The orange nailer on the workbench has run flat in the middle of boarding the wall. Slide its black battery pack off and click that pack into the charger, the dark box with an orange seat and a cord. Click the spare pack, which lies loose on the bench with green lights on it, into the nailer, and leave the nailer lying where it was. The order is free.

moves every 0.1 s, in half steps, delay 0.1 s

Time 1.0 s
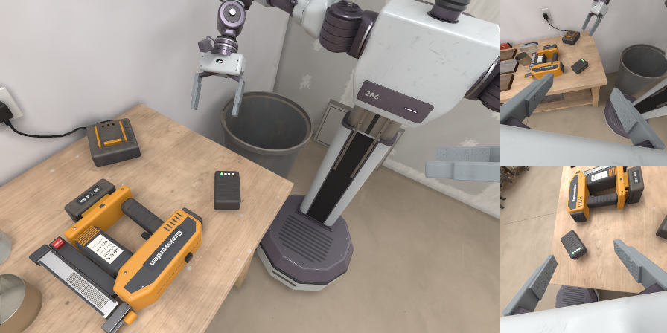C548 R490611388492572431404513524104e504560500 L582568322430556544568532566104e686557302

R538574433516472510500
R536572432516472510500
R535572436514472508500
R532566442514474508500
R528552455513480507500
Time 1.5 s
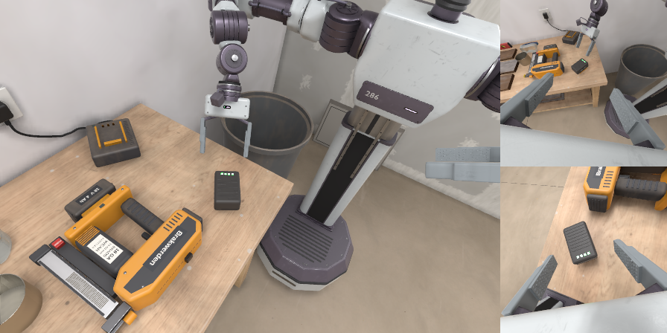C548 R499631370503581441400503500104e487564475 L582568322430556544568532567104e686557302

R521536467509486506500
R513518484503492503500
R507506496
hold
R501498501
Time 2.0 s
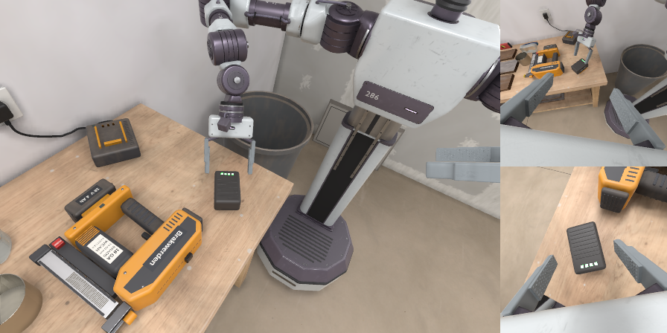C548 R503638364505584446400500491104e483569461 L582568322430556544568532566104e686557302

hold
hold
hold
R503496503
hold
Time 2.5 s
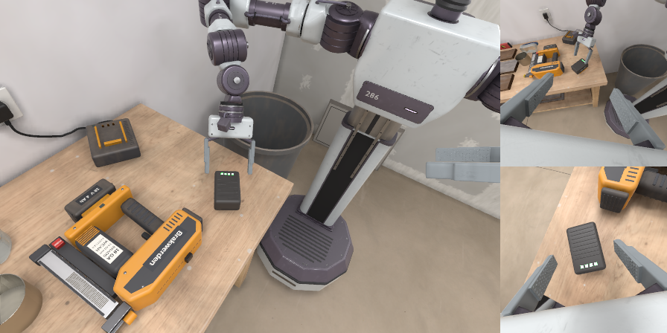C548 R503638364505584446400500491104e483569461 L582568322430556544568532567104e686557302

hold
hold
R501498499
R503506497
R503518494
R503534489e496508479
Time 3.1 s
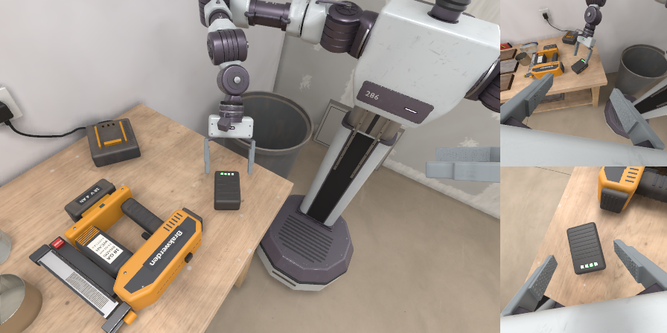C548 R503638364505584446400500491104e482569461 L582568322430556544568532566104e686557302

R503546483
R504552479
R504554482
R504546484
R503538489
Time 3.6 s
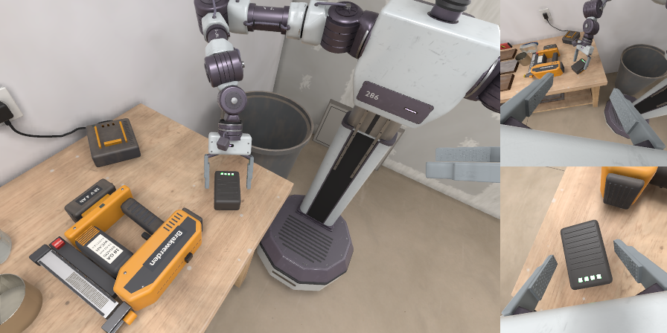C548 R503650359505584446400500491104e482573455 L582568322430556544568532567104e686557302

R504526493
R503514494
R501504499
hold
hold
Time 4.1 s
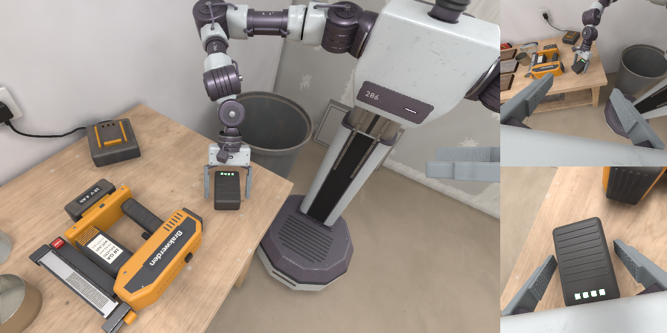C548 R503657357505584446400500491104e481576452 L582568322430556544568532566104e686557302

R501498501500500500460
R501498501500500500460
R501498501500500500460
R501498501500500500460
R501498501501500501460
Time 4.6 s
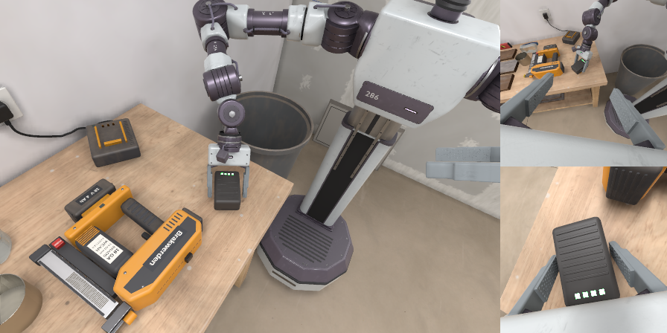C548 R503657357505584446400501491083e481576452 L582568322430556544568532567104e686557302

R501498501500500503460
R503498500499500501460
R503498500500500500490
R503498500500500500490
R503498500499500501490
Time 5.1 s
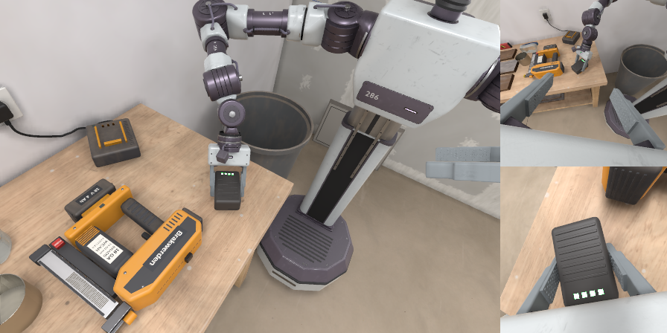C548 R503657357505584446400500491072e481576451 L582568322430556544568532566104e686557302

hold
hold
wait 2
R501488501
R503478500
R503462494499504499500
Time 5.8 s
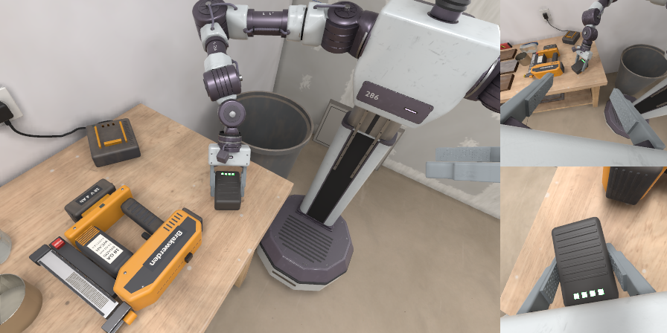C548 R503657357505584446400500491071e481576451 L582568322430556544568532567104e686557302

R506458489499508499500
R508460477499518501500
R514472466500528500500
R514484457500534500500
R514492455500538500500
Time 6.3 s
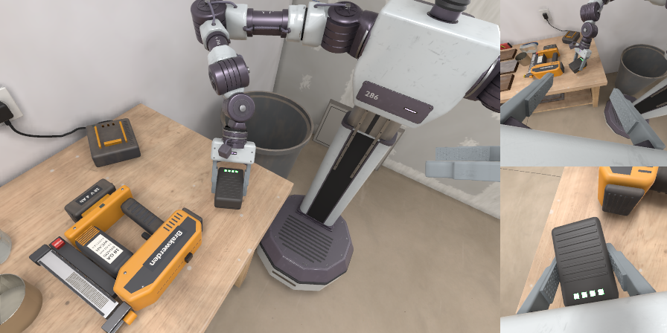C548 R505649352498584446400500504071e481575445 L582568322430556544568532566104e686557302

R511494463500538500500
R508492472499540501500e508498409
R506492483499540501500e509492414
R504494490500538500500e513480415
R501496493500540500500e515466411
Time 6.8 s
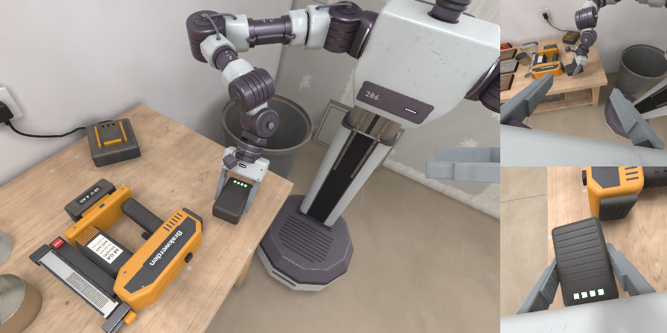C548 R506648343480584449407500538071e482575423 L582568321430556544568532567104e686557302

R499494493500540500500e523454408
R500494494500540500500e533446406
R501494496501540501500e537446408
R503494497501540501500e540452411 Le496498501
R503500500500538500500e545462420
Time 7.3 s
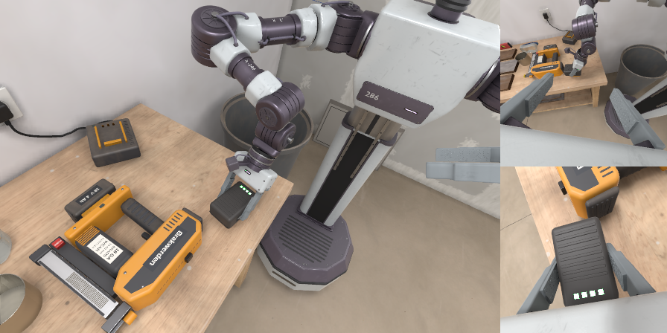C548 R506648340463584460427500568071e488564400 L582568321430556544568531567104e686556302

R501510501500532500500e538476442
R501514499500522500500e534480452
R500526503500512500500e522494469
R501528504500506500500e517500477
R501522504e511498486
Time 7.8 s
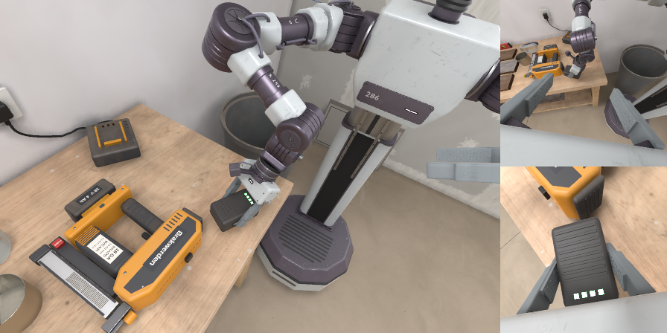C548 R506653339455584470445500584071e498558385 L582568321430556544568532567104e686557302

R503512503e508498489
Re503496497
R501500504499500501532
hold
R503498503500500500500
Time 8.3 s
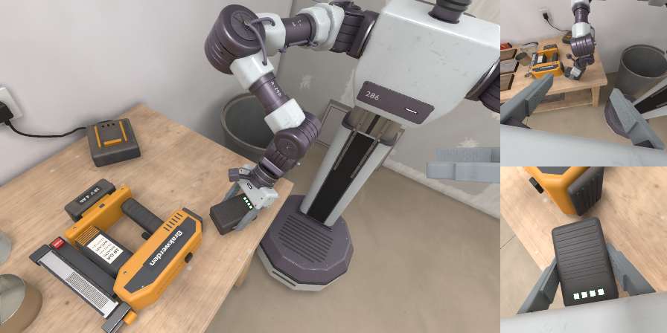C548 R506657340454584471446500584072e500558383 L582568321430556544568532567104e686557302

hold
hold
hold
L500498503
R500498503
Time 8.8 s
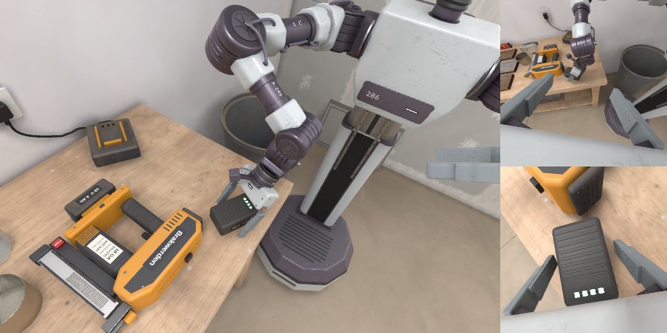C548 R506657340454584471446500584104e500558382 L582568321430556544568532567104e686557302

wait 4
R499498504
hold
hold
hold
R506488506
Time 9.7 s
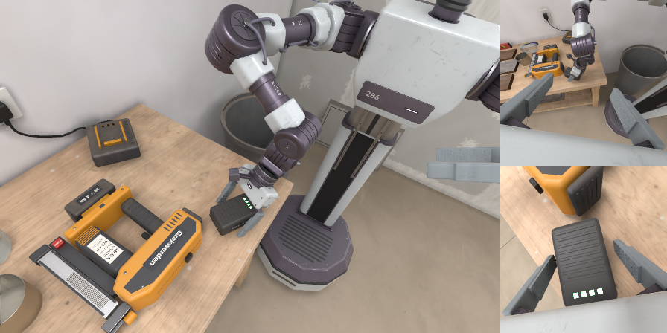C548 R506657340454584471446500584104e499558383 L582568321430556544568532567104e686557302

R509472508
R517452511e514448491
R520436514e520428491
R517428511500498500500e520420500
R507428504501496499500e509428517
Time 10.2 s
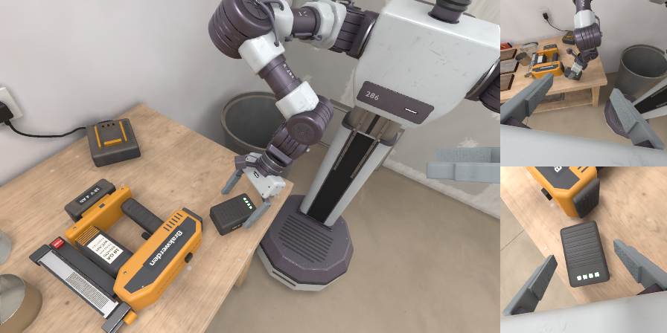C548 R509646342455584470446500584104e502548382 L582568321430556544568532566104e686557302

R484442487504490496500
R460456469507482493500
R436468451508476491500
R423476441508472491500
R419480437508470491500
